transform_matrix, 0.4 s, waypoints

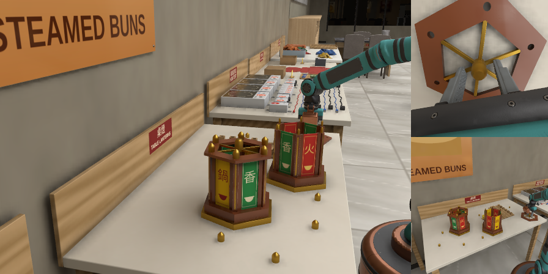R 566 -308 25, 0 0 -100, -100 -7 0, 46. Camera 417 1602 580, 32 -90 -29, -94 -33 0
matrix: 0.068 -0.998 -0.003 0.566 -0.998 -0.068 0.002 -0.308 -0.002 0.003 -1.000 0.025; gripper: 0.046

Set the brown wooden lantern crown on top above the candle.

matrix: 0.064 -0.998 -0.002 0.566 -0.998 -0.064 0.002 -0.308 -0.002 0.002 -1.000 0.023
